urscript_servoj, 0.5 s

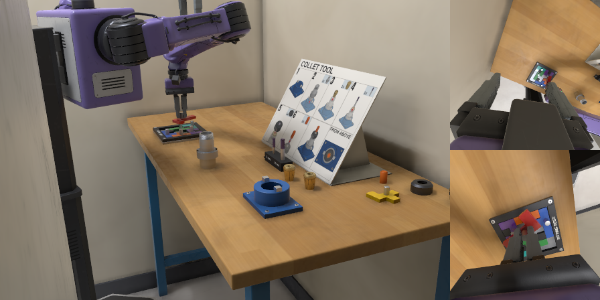R joints 98 10 71 107 -62 -85 54, 361 46 950, 0 -1 -100, -91 42 0, 12. L joints 158 6 8 75 22 -100 37, 542 240 1272, 0 0 -100, 0 -100 0, 94. Torso joints 819. Base. Camera -405 -1317 1333, 54 78 -32, 81 -58 -4
servoj([1.7111, 0.1769, 1.2418, 1.8629, -1.0854, -1.4880, 0.9458]) # right
rq_move(223) # right
servoj([2.7544, 0.1007, 0.1386, 1.3140, 0.3903, -1.7475, 0.6493]) # left
rq_move(0) # left
set_torso([0.819])
set_base([0.000, 0.000, 0.0000])

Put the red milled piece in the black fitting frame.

servoj([1.6476, -0.1885, 1.2118, 1.4766, -1.0412, -1.4298, 1.2653]) # right
rq_move(255) # right
servoj([2.7521, 0.0984, 0.1399, 1.3114, 0.3920, -1.7499, 0.6519]) # left
set_base([0.000, 0.000, 0.0001])
